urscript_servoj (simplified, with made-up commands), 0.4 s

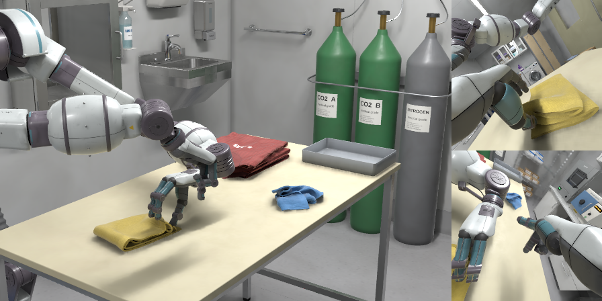R joints 100 14 -78 63 84 -56 -18, 883 122 155, 0 0 -100, 47 89 0, 0, tips 81 108 104, 24 71 157, 8 54 93. L joints 69 37 -48 70 126 -72 -87, 756 134 55, -2 -58 -82, 4 82 -58, 68, tips 21 -14 153, 30 -102 154, 5 -103 154. Torso joints 471. Base. Camera 1885 -1125 764, -56 77 -29, 81 59 0
right: servoj([1.7519, 0.2411, -1.3543, 1.1005, 1.4746, -0.9860, -0.3098])
right: rq_move(255)
right: set_thumb([0.081, 0.108, 0.104])
right: set_index([0.024, 0.071, 0.157])
right: set_middle([0.008, 0.054, 0.093])
left: servoj([1.2059, 0.6477, -0.8363, 1.2141, 2.2068, -1.2565, -1.5257])
left: rq_move(108)
left: set_thumb([0.021, -0.014, 0.153])
left: set_index([0.030, -0.102, 0.154])
left: set_middle([0.005, -0.103, 0.154])
set_torso([0.471])
set_base([0.000, 0.000, 0.0000])

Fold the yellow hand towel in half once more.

right: set_thumb([0.034, 0.051, 0.096])
right: set_index([0.024, 0.072, 0.157])
left: servoj([1.2056, 0.6406, -0.8373, 1.2186, 2.2000, -1.2478, -1.5188])
left: set_thumb([0.021, -0.013, 0.154])
left: set_index([0.030, -0.103, 0.154])
left: set_middle([0.006, -0.102, 0.155])
set_base([0.000, 0.000, 0.0001])
